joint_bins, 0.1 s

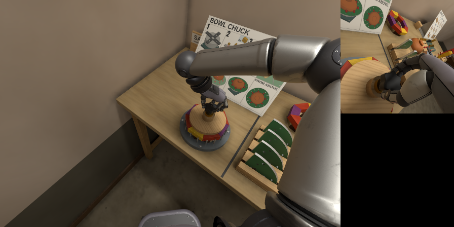R joints 128 29 43 101 -73 -97 159, 456 -188 1002, 0 0 -100, -29 -96 0, 36, tips 12 14 104, 21 62 105, 5 62 105, -9 36 47. Torso joints 788. Base. Head -6 54. Camera 122 -9 1450, 58 -6 -81, -10 -100 0

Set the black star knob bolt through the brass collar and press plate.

131 128 125 131 128 132 125 124 128 126 128 128 129 128 128 130 128 128 128 128 129 128 128 128 128 128
